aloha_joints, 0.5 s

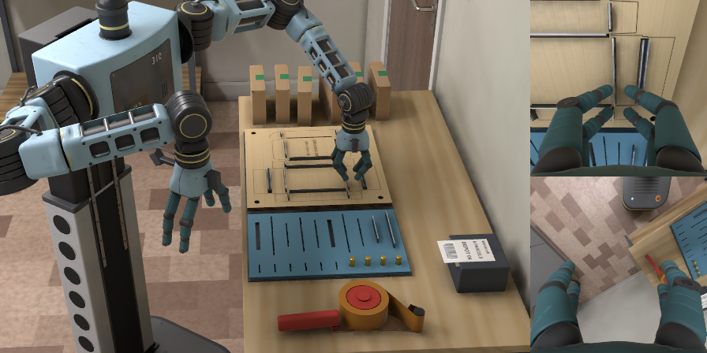R joints 118 60 -102 109 -73 98 138, 437 -254 1169, 0 0 -100, 0 100 0, 112, tips 19 -66 131, 19 66 131, -19 66 131, -19 -66 131. L joints 80 77 -113 95 -96 57 54, 404 437 857, 0 0 -100, 83 56 0, 14, tips 19 15 131, 19 -15 131, -19 -15 131, -19 15 131. Torso joints 783. Base. Camera 1151 -1137 2056, -44 69 -57, 85 53 -2
[1.389, 1.340, -1.969, 1.651, -1.671, 1.001, 0.940, 0.13, 0.019, 0.015, 0.131, 0.019, -0.015, 0.131, -0.019, -0.015, 0.131, -0.019, 0.015, 0.131, 2.057, 1.051, -1.773, 1.894, -1.274, 1.705, 2.410, 1.00, 0.019, -0.066, 0.131, 0.019, 0.066, 0.131, -0.019, 0.066, 0.131, -0.019, -0.066, 0.131, 0.783, 0.000, 0.000, 0.000]

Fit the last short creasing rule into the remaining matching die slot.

[1.383, 0.910, -1.905, 1.370, -1.594, 1.075, 1.076, 0.13, 0.019, 0.014, 0.131, 0.019, -0.015, 0.131, -0.019, -0.016, 0.131, -0.019, 0.015, 0.131, 2.057, 1.053, -1.773, 1.897, -1.274, 1.705, 2.411, 1.00, 0.019, -0.066, 0.131, 0.019, 0.066, 0.131, -0.019, 0.066, 0.131, -0.019, -0.066, 0.131, 0.783, 0.000, 0.000, 0.000]
